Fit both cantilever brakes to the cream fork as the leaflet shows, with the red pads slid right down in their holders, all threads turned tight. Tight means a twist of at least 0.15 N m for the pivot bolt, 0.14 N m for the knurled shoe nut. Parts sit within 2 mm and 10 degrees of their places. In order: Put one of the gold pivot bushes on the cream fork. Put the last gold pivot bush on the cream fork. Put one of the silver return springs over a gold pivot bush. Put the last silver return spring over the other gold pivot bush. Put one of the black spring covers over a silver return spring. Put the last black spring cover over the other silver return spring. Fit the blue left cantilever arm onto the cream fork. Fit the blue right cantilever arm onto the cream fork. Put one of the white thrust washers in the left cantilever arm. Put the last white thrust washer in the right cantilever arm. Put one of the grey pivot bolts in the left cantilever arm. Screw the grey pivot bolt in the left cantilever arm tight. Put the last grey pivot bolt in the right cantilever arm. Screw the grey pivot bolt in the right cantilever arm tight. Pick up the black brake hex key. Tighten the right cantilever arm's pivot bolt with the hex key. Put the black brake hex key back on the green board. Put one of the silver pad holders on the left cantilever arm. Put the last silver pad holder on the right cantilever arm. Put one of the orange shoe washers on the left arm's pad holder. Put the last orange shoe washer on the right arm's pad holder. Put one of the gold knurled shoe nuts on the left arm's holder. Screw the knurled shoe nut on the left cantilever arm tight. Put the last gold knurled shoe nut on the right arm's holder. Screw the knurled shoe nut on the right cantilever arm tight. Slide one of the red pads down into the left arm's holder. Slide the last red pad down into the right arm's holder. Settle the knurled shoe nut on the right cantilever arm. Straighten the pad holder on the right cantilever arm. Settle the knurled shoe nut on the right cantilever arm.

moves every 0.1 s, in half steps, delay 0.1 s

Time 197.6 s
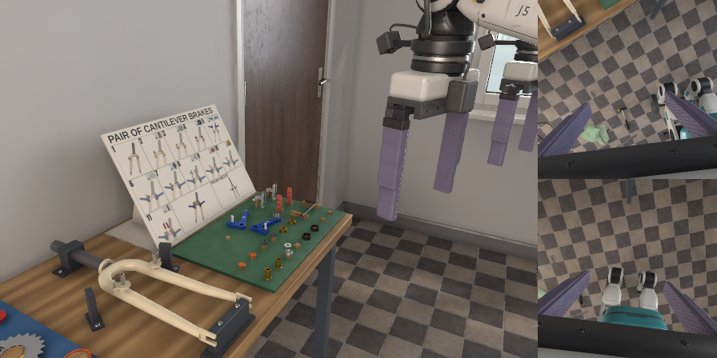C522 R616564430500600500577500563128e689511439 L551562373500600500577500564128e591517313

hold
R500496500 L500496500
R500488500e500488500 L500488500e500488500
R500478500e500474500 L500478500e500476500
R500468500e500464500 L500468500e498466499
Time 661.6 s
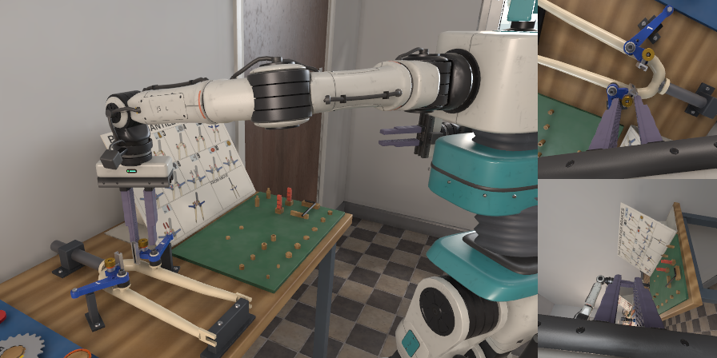C522 R582582527403500477500600500022e719578521 L438609424500600500400500497024e504529389

hold
hold
L500500500500500500476
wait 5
L500500500500502500500
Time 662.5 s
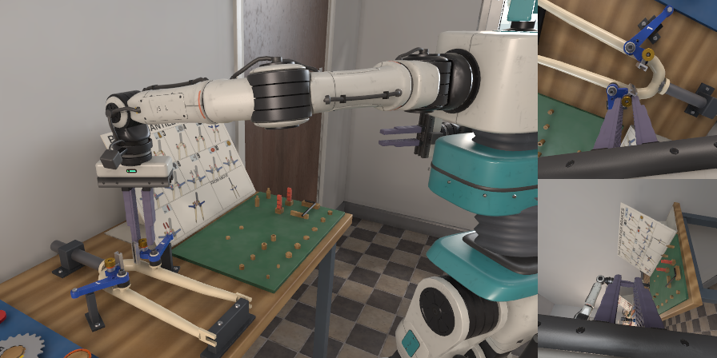C522 R582582527403500477500600500022e719578521 L438609424500600500400500497017e504529389

L501500498500516500500
L503500500500532500500
L501500498500538500500
L503500500500538500500
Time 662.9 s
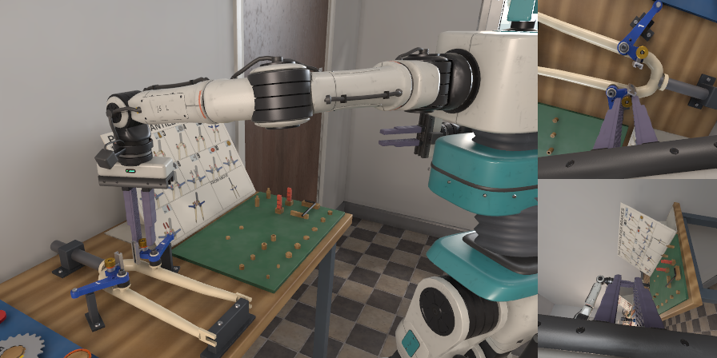C522 R582582527403500477500600500022e719578521 L438609424500600500401500513017e504529389

L502500501500538500500
L503500500500538500500
L503500500500538500500
L501500498500538500500e500506497
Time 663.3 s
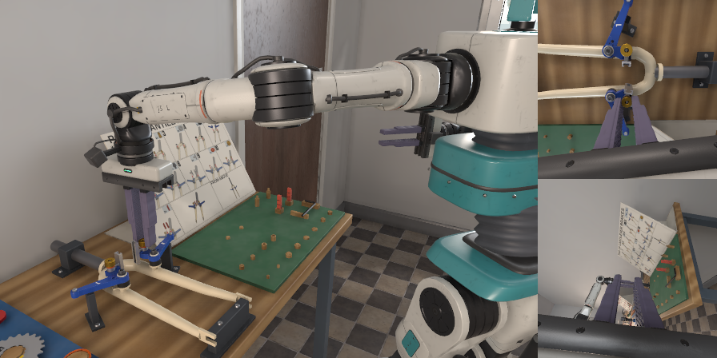C522 R582582527403500477500600500022e719578521 L439609424499600500409499541017e504528388

L503500500500538497500
L501500498498536499500
L500500500500522500500
L500500500
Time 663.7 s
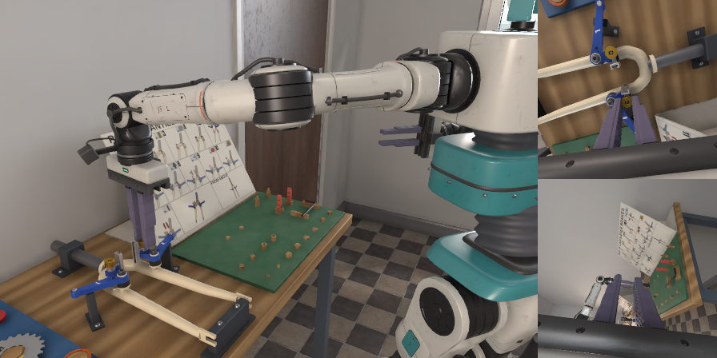C522 R582582527403500477500600500022e719578521 L439609424500600500423500563017e504529388

hold
hold
L500500500500496500500
L498500499500492500500
L498500499500490500500
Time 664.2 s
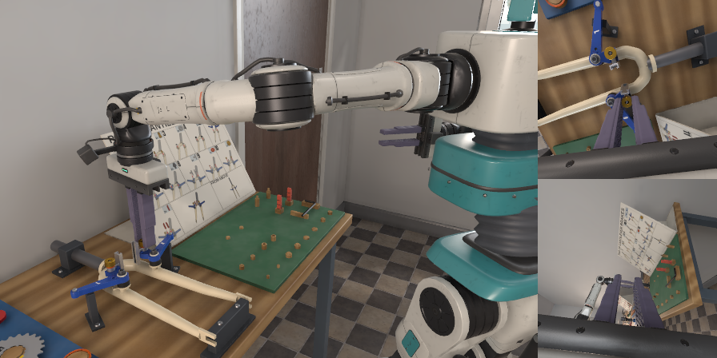C522 R582582527403500477500600500022e719578521 L439609424500600500421500562016e504529388

L498500499500490500500
L498500499500490500500
L498500499500490500500
L498500499
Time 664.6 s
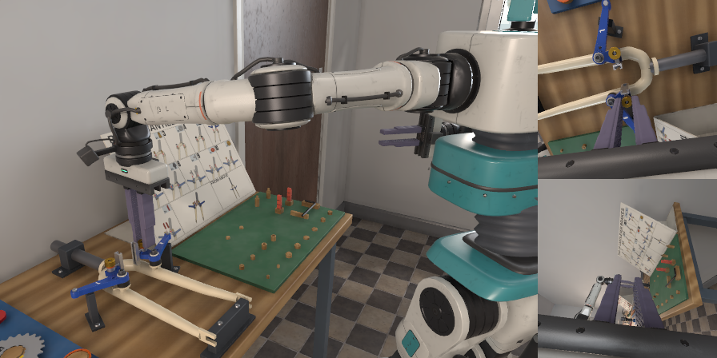C522 R582582527403500477500600500022e719578521 L439609423500600500417500556016e504529389

hold
hold
L500500500499500502510
L500500500499500502508
L500500500500500500500
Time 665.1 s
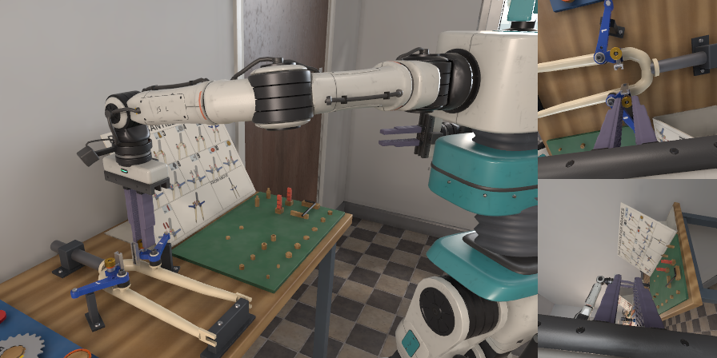C522 R582582527403500477500600500022e719578521 L439609423500600500417500555016e504529388

hold
hold
hold
L500492500500502500500
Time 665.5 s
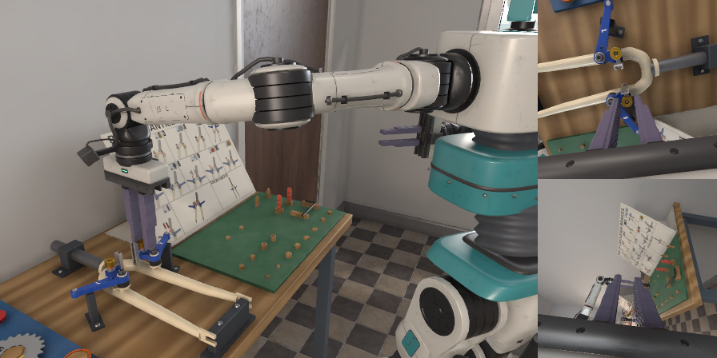C522 R582582527403500477500600500022e719578521 L438609423500600500417500555024e504529389

L502478501500506500500
L514472515500518500500
L532476534500538500500
L548482553500556500500
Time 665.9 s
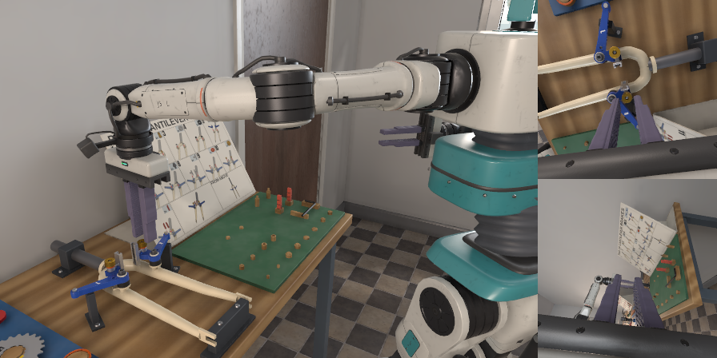C522 R582582527403500477500600500022e719578521 L441605426500600500423500564024e505528387

L562488568500568500500e506506489
L569494575500576500500
L571498579501582498500
L573502579500588497500
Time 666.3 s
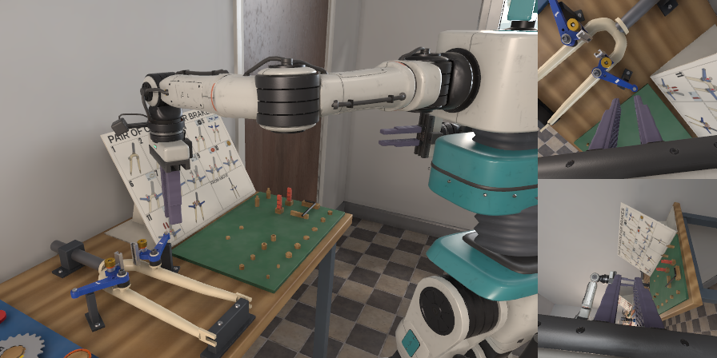C522 R582582527403500477500600500022e719578521 L453602439499600500460500592024e506529386

L573504579498594499500
L572504581501596498500
L572506581501598498500
L572508578501600498500
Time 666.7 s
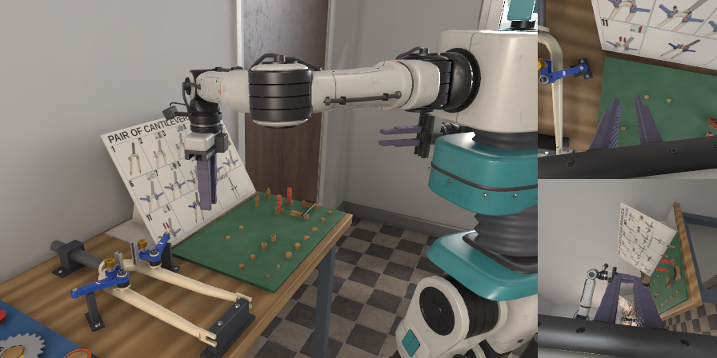C522 R582582527403500477500600500022e719578521 L469603456499600500530500595024e503528390

L572508578501598498500
L572510578500596500500
L572512578500594500500
L571514579501590498500
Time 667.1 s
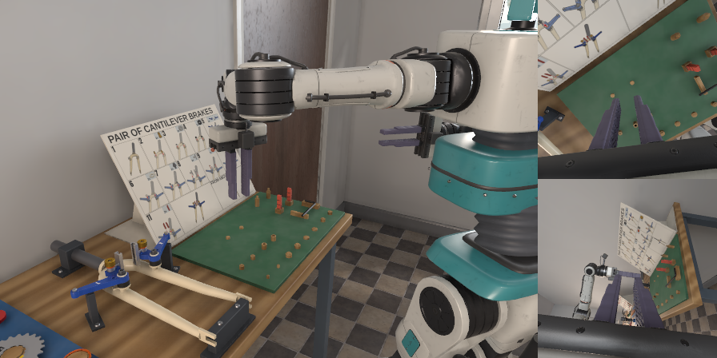C522 R582582527403500477500600500022e719578521 L485605474499600500587501548024e498529400

L569518578501586498500
L567520574500580500500
L562522568500570500500e485506578
L550522554500558500500e489502562
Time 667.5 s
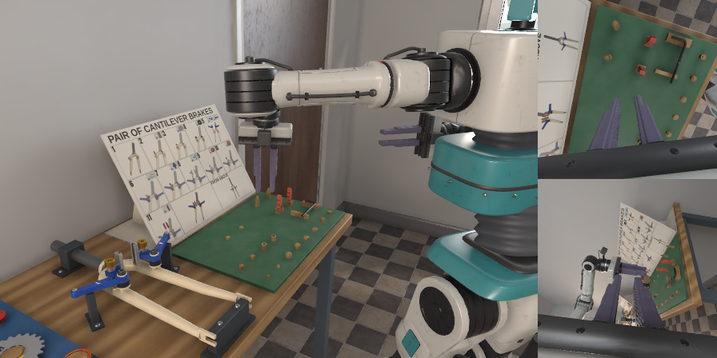C522 R582582527403500477500600500022e719578521 L501609491500600500599500484024e492531417

L532524534501544498500e496506542
L515518516501528498500e499506519
L505508506
hold
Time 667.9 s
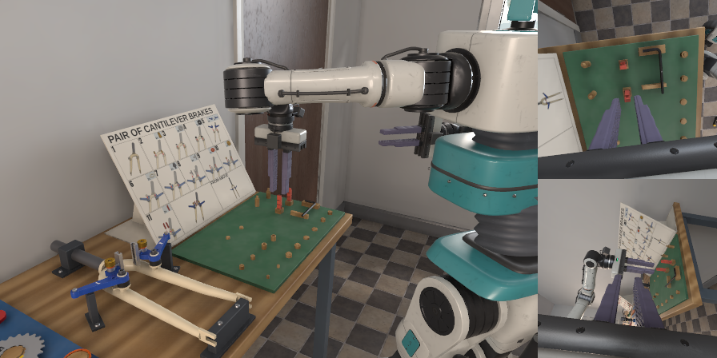C522 R582582527403500477500600500022e719578521 L508613499500600500587500451024e491532428

hold
hold
L500510500
L502518501
L502518501
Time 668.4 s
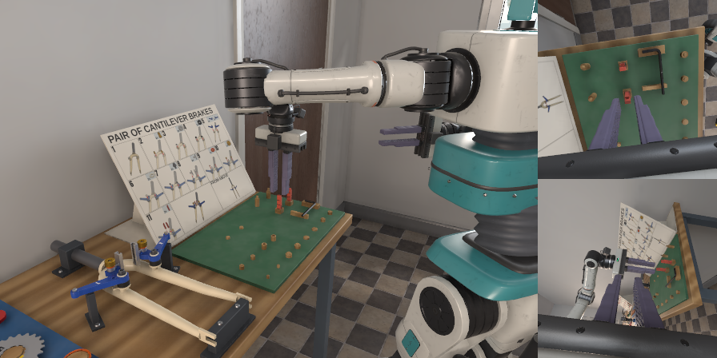C522 R582582527403500477500600500022e719578521 L509614500500600500587500450024e491533428

L502512501
L500506500
L500502500
hold
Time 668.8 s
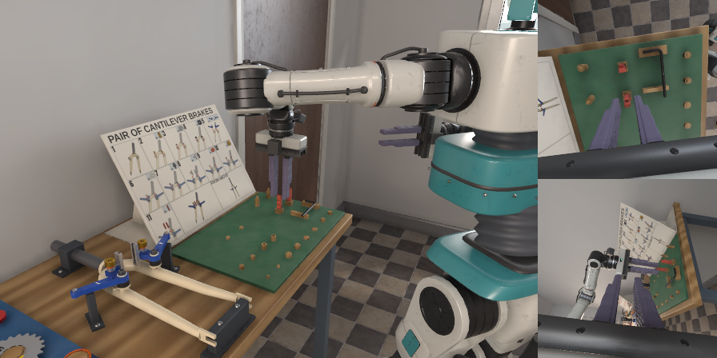C522 R582582527403500477500600500022e719578521 L509617500500600500587500450024e491533429

hold
L500500500500500500476
hold
hold
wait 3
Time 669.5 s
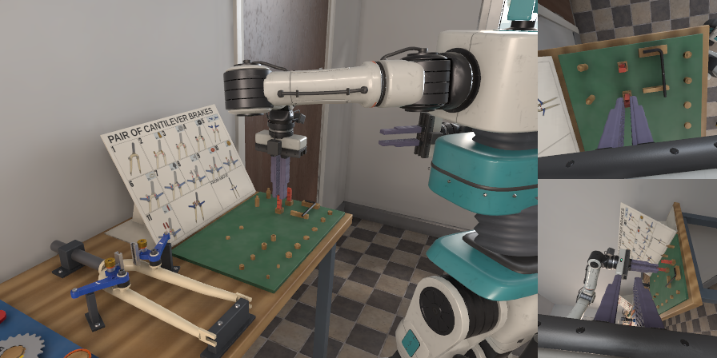C522 R582582527403500477500600500022e719578521 L509617500500600500587500450009e491533429

L500494500
L500484500
L500476497500496500500
L495472494500490500500
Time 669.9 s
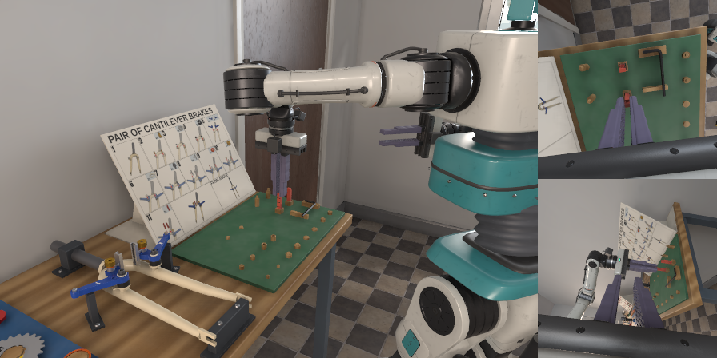C522 R582582527403500477500600500022e719578521 L509615500500600500587500451009e491533428

L481468479500476500500
L460462453500456500500
L443462433500440500500
L429464418500430500500
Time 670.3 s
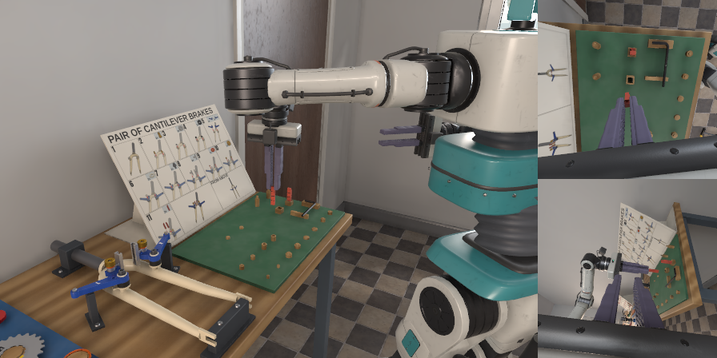C522 R582582527403500477500600500022e719578521 L502607492500600501597500474009e492531420

L425468410498422499500
L422470407497416500500
L420472409497410500500e530498425
L420474409499406502500e531502434
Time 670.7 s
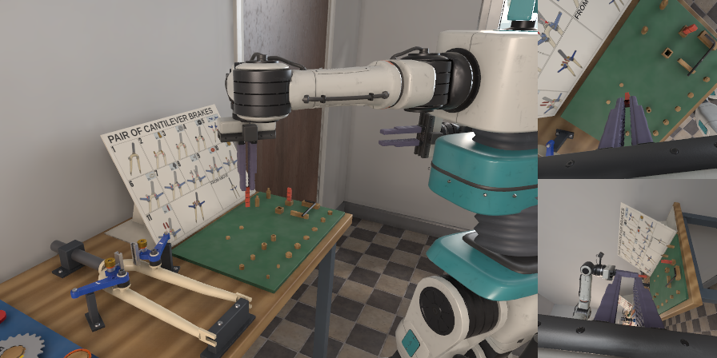C522 R582582527403500477500600500022e719578521 L483599470500600500590500544009e499529396

L422478407500404500500e532502444
L422480407500402500500e529502454
L422480407497400500500e523500465
L420480409497400500500e518500476
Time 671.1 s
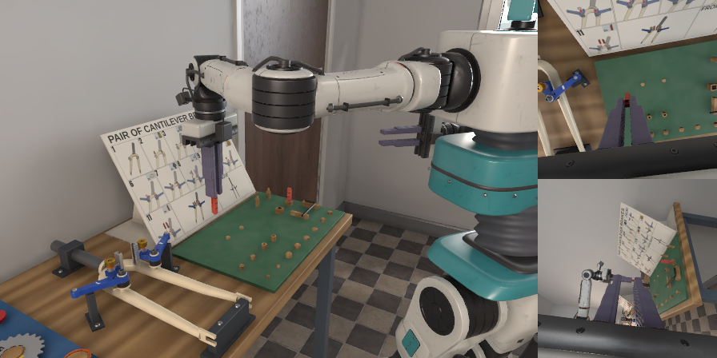C522 R582582527403500477500600500022e719578521 L466595449501600500535499594009e506529386

L420482409499404502500e513500482
L420486406499406502500e507500488
L420486406499410502500
L420488406499416502500
